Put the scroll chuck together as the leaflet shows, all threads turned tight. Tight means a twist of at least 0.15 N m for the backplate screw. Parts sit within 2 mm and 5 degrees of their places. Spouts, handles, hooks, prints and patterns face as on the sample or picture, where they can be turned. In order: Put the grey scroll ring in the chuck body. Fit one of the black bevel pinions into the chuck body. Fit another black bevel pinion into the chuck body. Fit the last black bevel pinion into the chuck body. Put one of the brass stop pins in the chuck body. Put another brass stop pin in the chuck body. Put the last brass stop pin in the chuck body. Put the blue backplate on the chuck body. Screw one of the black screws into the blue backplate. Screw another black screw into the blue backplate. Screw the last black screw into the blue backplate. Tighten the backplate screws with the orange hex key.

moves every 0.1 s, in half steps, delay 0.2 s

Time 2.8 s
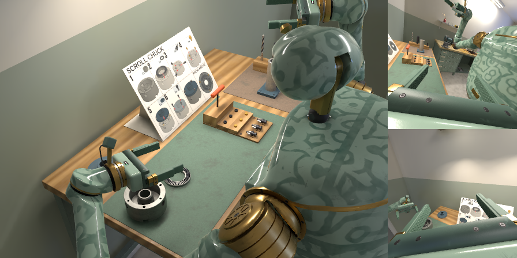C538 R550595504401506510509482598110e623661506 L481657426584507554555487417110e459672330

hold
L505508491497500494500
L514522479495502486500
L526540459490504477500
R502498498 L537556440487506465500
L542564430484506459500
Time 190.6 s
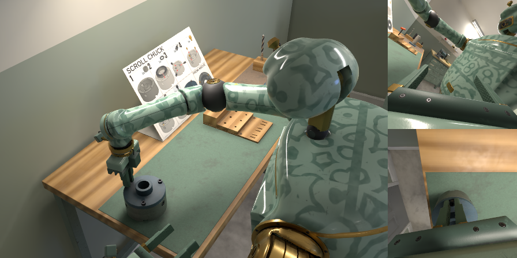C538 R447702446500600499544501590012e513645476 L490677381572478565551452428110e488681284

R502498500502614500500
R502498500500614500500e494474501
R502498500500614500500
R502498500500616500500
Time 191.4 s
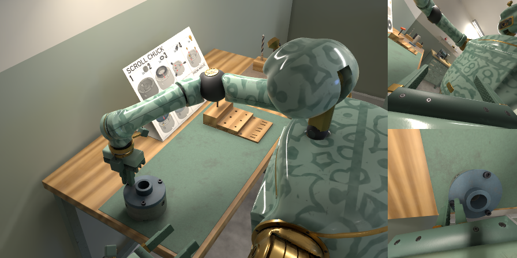C538 R447702446500600499585500447012e512637477 L490677381572478565551452428110e488681284

R502498500500614500500e496474496
R502498502500614500500
R502498502500614500500
R502498502502614500500
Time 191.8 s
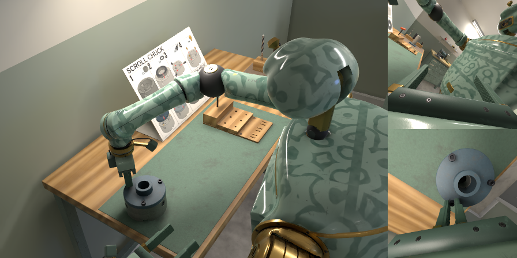C538 R447702446500600499518499402012e511632476 L490677381572478565551452428110e488681284

R502498502502614500500
R502498502500616500500e495472492
R502498502500614500500
R502498502500614500500
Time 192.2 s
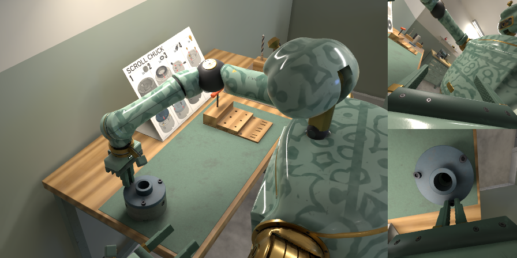C538 R447702446500600499439499421012e510628475 L490677380572478565551452428110e488681284

R502498502502600500500
R502498502502522500500
R502498502500438500510
R502498502500394498508e505518508
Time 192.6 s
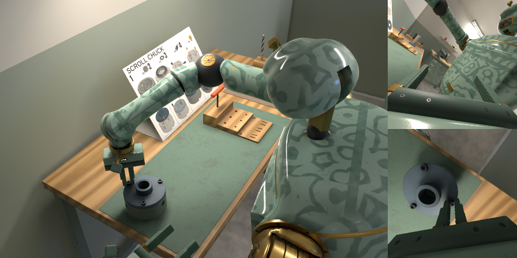C538 R447702445499600499401499488012e510623473 L490677380572478565551452428110e488681284

R502500500500384500500
R500500498500384500500
R500500500500384500500
R500498500500386500500
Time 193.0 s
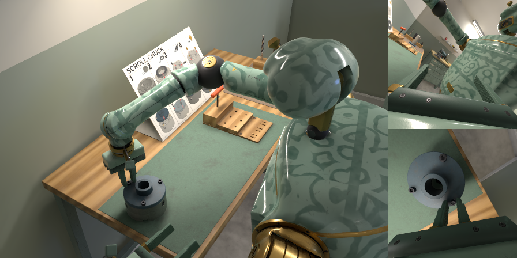C538 R447702446500600499425499434020e510626475 L490677381572478565551452428110e488681284

R502500500500386500500
R502500500500386500500e500518502
R500500498500386500500
R500498500500386500500
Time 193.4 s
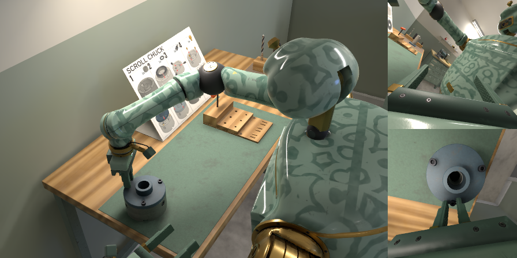C538 R447702446500600499499499400020e511632476 L490677381572478565551452428110e488681284

R502500500500386500500
R502500500500386500500
R500500498500384500500
R500498500500384500500
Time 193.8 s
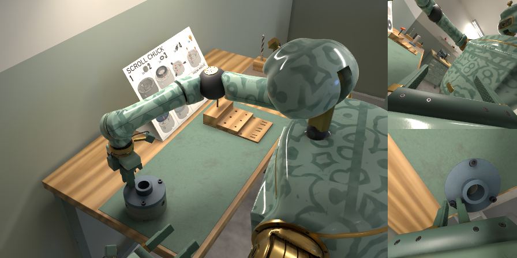C538 R447702446500600499573499431020e512636477 L490677381572478565551452428110e488681283

R502498500500384500500e502514500
R500498500500386500500
R500500498500386500500
R500500498500386500500
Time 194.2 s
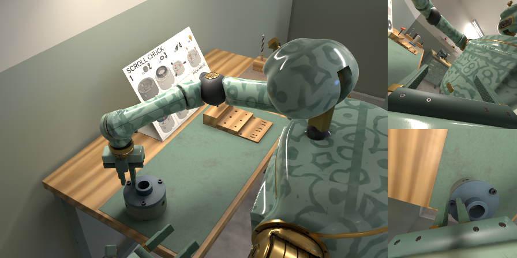C538 R447702446500600500600500509020e512640477 L490677381572478565551452428110e488681283

R502500500500386500500
R502498500498386500500
R500500500498386500500
R500500500500384500500
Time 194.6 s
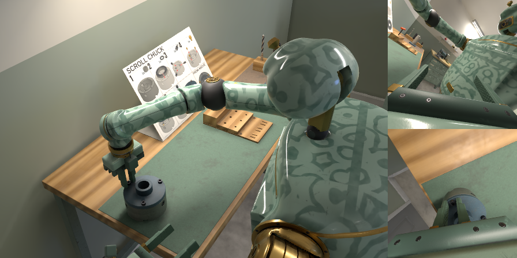C538 R447702446500600500561500580020e513644476 L490677381572478565551452428110e488681284

R500500500500386502500e500510498
R500498500500384502500
R502498500500394500500
R502500498500432500500
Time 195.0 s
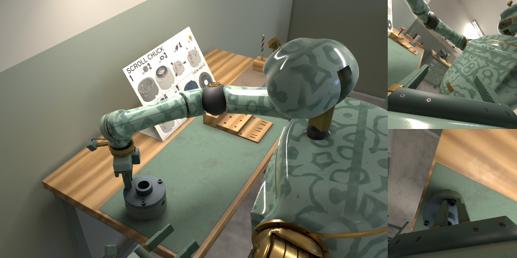C538 R447702446500600500482500598020e513648475 L490677381572478565551452428110e488681284

R500498498500474500500
hold
hold
R502500500500546500480
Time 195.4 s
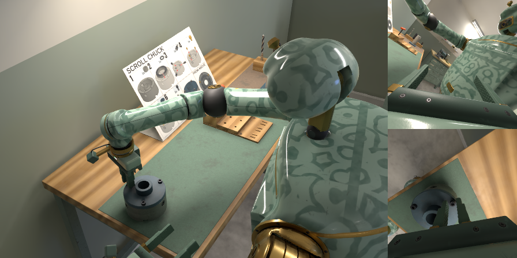C538 R447702446500600500436500576020e513649475 L490677381572478565551452428110e488681284

R502500500500592500500
R502500500500614500500
R502500500500616500500
R502500500500616500500
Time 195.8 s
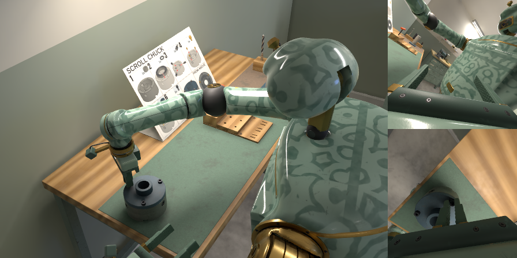C538 R447702446500600500463500593012e513648475 L490677381572478565551452428110e488681284

R502500500500614500500
R502500500500616500500
R502500500500616500500e496478504
R502500500500614500500
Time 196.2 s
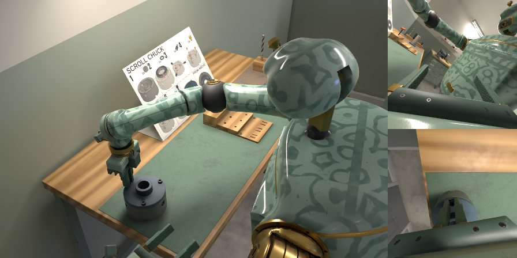C538 R447702446500600500544500590012e513645476 L490677381572478565551452428110e488681284

R502500500500614500500
R502500500500614500500
R502500500500614500500
R502500500500614500500
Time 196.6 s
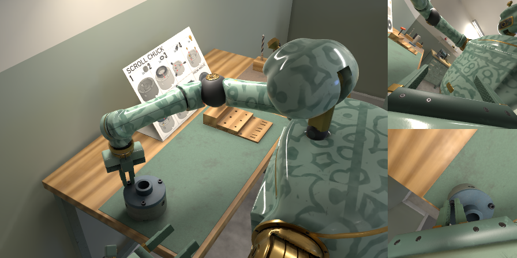C538 R447702446500600500596500527012e512641477 L490677381572478565551452428110e488681283

R502500500500614500500
R502500500500614500500e496474498
R502500500500616500500
R502500500500614500500
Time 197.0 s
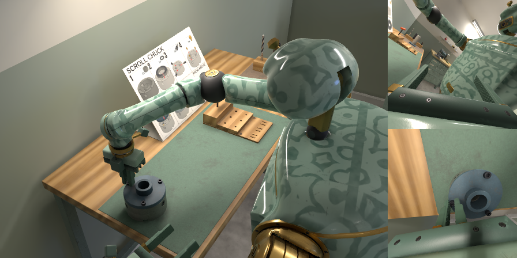C538 R447702446500600499585500447012e512638477 L490677380572478565551452428110e488681283

R502500500500614498500
R502500500500614498500
R502500500500614500500
R502500502502616500500e495474494
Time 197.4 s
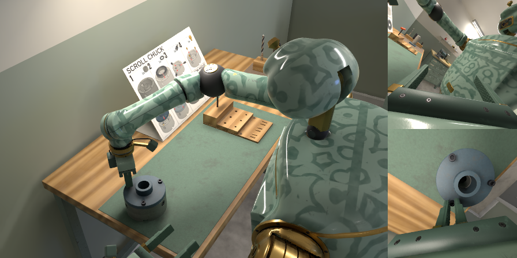C538 R447702446500600499518499402012e511633476 L490677381572478565551452428110e488681284

R502500502502616500500
R502500502500614500500
R502500502500614500500
R502500502502614500500
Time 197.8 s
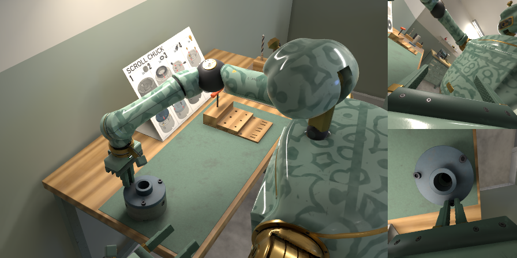C538 R447702446500600499439499421012e510628475 L490677380572478565550452428110e488681283

R502500502502598500500e493476487
R502500502500522500500
R502500502500438500510
R502500502500392500508
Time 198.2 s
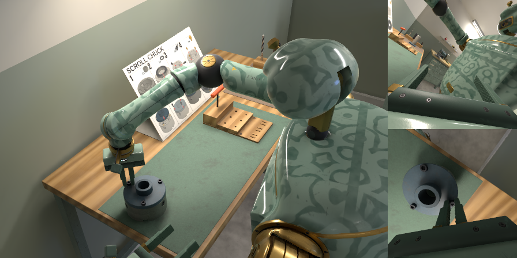C538 R447702445500600499401499488012e510623474 L490677380572478565551452428110e488681283

R502500502500384500500
R500498500500384500500e500522504
R500498500500384500500
R500500500500386500500
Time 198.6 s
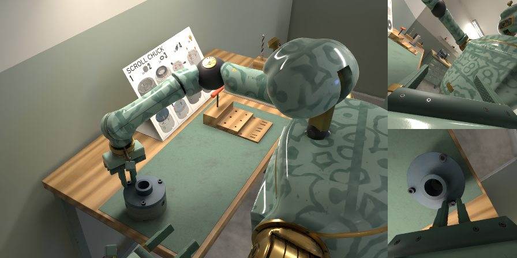C538 R447702446500600499425499434020e510627475 L490677381572478565551452428110e488681284

R502500500500386500500
R500500500500386500500
R500498498500384500500
R500498500500384500500e502516500
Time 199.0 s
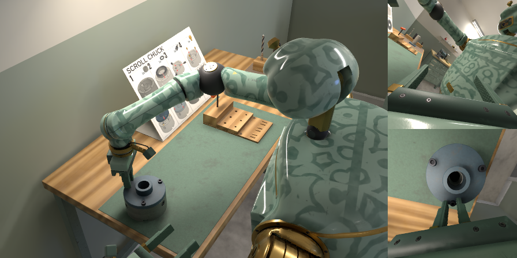C538 R447702446500600499498499400020e511632476 L490677381572478565551452428110e488681284

R502500500500386500500
R502500500500386500500
R502500498500386500500
R500498500500386500500
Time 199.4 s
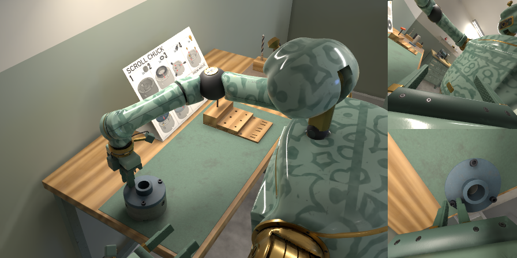C538 R447702446500600499573499432020e512636476 L490677381572478565551452428110e488681284

R500498500500386500500
R500500500500386500500
R500500498500386500500e504514500
R500500498498386500500
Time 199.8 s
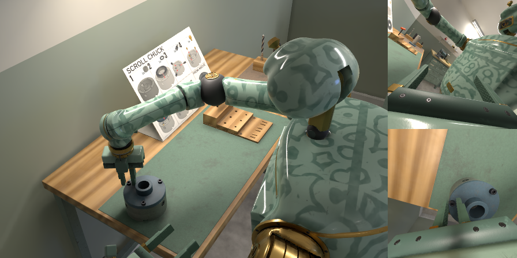C538 R447702446501600500600499509020e512641476 L490677381572478565551452428110e488681284

R502498500498384500500
R502498500500386502500
R500500500500386502500
R500500500500386500500
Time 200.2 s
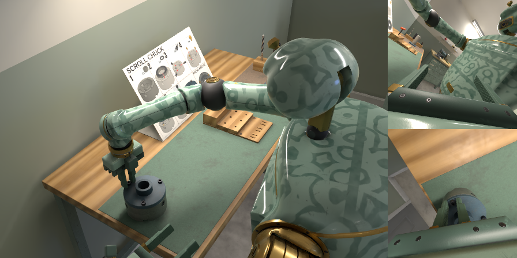C538 R447702446500600499560500580020e513644476 L490677381572478565551452428110e488681284

R500500500500386500500
R502498500500386500500
R502500498500392500500
R500500498500432500500
